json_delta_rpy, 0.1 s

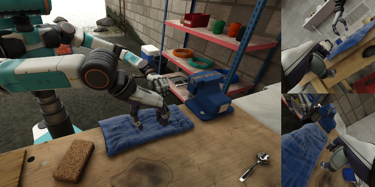R 774 -37 238, 21 -6 -97, 57 82 7, 49, tips 15 16 122, 21 80 123, 4 79 123, -13 79 120, -27 81 107. L 690 198 155, 60 -46 -66, -53 39 -75, 56, tips 15 -12 122, 21 -83 123, 4 -83 123, -12 -83 120, -28 -85 106. Camera 915 -318 566, -44 69 -58, 84 55 2

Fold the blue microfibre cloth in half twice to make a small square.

{"right": {"grip": 0.53}, "left": {"position": {"x": 12.4, "y": -9.1, "z": 0.0}, "rotation": {"roll": 0.3, "pitch": 0.3, "yaw": 1.1}}}
